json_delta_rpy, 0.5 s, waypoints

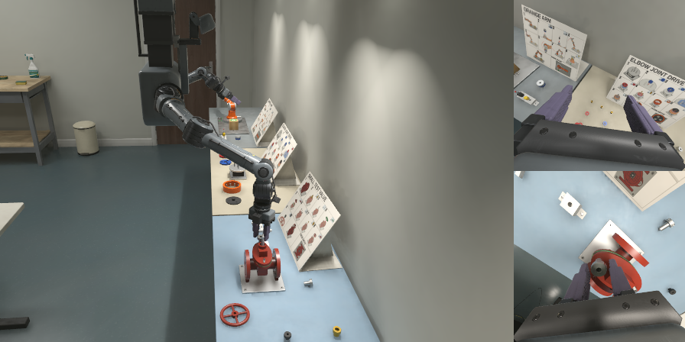R 419 -666 971, 0 0 -100, 78 -63 0, 36. L 393 545 1209, 72 26 -64, 34 -94 0, 94. Base. Camera 223 -1958 1856, 12 90 -42, 99 -12 3

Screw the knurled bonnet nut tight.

{"right": {"position": {"x": -0.3, "y": -0.1, "z": 0.0}, "rotation": {"roll": 0.0, "pitch": 0.0, "yaw": 0.6}, "grip": 0.00}, "left": {"position": {"x": 0.1, "y": 0.0, "z": 0.1}}, "base": {"forward": 0.1, "left": -0.1, "turn_left": 0.0}}
